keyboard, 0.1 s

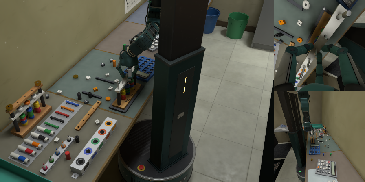R -40 873 1176, -4 100 4, 91 5 -40, 23, tips 0 -27 152, 14 8 149, -13 8 149. Base. Camera 1008, 0 63 77, 100 0 0

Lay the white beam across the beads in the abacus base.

> f6 x15
